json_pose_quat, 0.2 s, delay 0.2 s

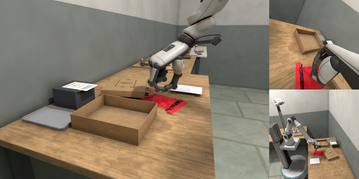R 567 -21 58, 5 -3 -100, 64 76 0, 0, tips 25 58 151, 28 75 152, 9 63 92, -14 60 82, -31 58 74. Base. Camera 303 551 283, 54 -78 -33, -82 -57 1
{"arm": {"position": [0.567, -0.021, 0.058], "rotation": [0.027, 0.343, 0.939, -0.008], "gripper": 0.000, "thumb": [0.025, 0.058, 0.151], "index": [0.028, 0.075, 0.152], "middle": [0.009, 0.063, 0.092], "ring": [-0.014, 0.060, 0.082], "little": [-0.031, 0.058, 0.074]}, "base": [0.000, 0.000, 0.000]}

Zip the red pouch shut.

{"arm": {"position": [0.541, -0.009, 0.058], "rotation": [0.008, 0.301, 0.954, 0.010], "thumb": [0.026, 0.065, 0.148], "index": [0.029, 0.069, 0.150], "middle": [0.009, 0.064, 0.089], "ring": [-0.015, 0.061, 0.078], "little": [-0.031, 0.060, 0.071]}}
